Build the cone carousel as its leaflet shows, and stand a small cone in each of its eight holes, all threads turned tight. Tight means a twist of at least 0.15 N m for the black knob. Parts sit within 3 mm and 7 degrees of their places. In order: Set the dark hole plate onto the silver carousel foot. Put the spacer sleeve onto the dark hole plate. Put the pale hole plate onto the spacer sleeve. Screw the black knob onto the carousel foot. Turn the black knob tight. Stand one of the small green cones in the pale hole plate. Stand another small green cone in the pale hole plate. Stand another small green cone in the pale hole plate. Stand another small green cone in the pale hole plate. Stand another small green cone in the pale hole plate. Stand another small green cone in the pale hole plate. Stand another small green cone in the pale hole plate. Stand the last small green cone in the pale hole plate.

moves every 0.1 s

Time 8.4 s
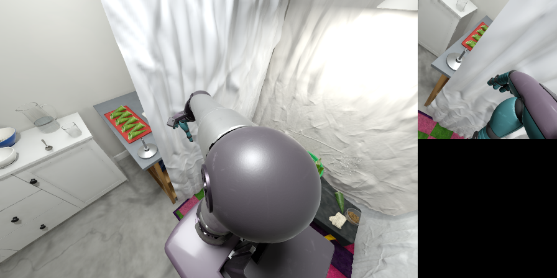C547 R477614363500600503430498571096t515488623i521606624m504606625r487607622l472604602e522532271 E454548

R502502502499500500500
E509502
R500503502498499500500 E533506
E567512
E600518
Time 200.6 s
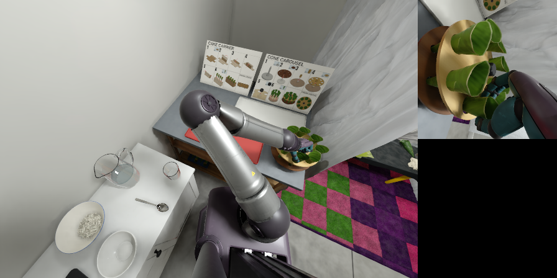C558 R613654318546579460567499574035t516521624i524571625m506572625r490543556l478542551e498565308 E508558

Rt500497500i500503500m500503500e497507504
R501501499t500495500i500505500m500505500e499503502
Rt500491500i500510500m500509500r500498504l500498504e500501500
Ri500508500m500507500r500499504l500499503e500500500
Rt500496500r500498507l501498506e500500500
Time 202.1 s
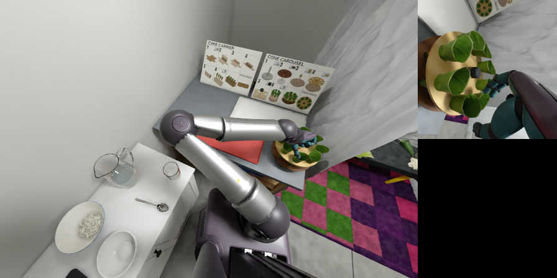C558 R607638318546580460566499575055t515512624i524582625m507582625r490540566l478539560e484575302 E508558

R463459476
R457463471
R456468469e460537447
R462475473
R476485482
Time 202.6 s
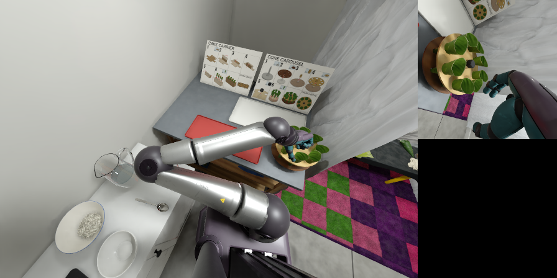C558 R590625308546580461566498575055t515512624i524582625m507582625r490540566l478539560e467589283 E508558

hold
R498498497
hold
R501499499500500500500
R501500499
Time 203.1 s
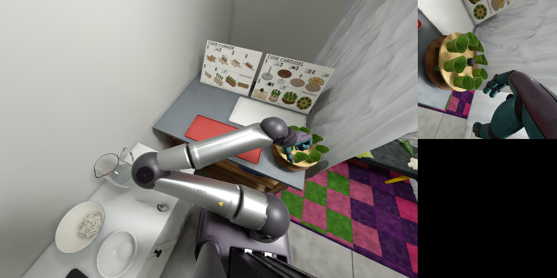C558 R589624307546580460567499574055t515512624i524582625m507582625r490540566l478539560e465592280 E508558

hold
hold
hold
hold
hold
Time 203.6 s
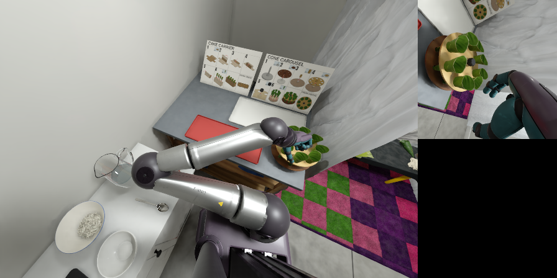C558 R589624307546580460567499575055t515512624i524582625m507582625r490540566l478539560e465592280 E508558

done
